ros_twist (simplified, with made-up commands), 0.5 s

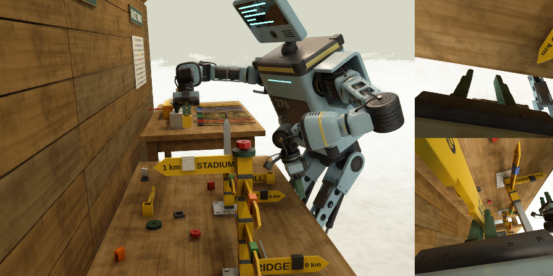R 557 -91 322, 21 54 -81, -93 37 0, 5. L 325 365 112, -24 11 -96, -43 -90 0, 44. Base. Camera 1103 1367 610, -39 -89 -23, -91 41 -4

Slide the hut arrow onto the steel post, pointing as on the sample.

right_twist: {linear: {x: -0.076, y: 0.237, z: 0.148}, angular: {x: 0.00, y: 0.00, z: 0.00}}
right_gripper: {position: 0.000}
left_twist: {linear: {x: 0.000, y: 0.000, z: 0.000}, angular: {x: 0.00, y: 0.00, z: 0.00}}
left_gripper: {position: 0.044}
cmd_vel: {linear: {x: 0.000, y: 0.000}, angular: {z: 0.000}}
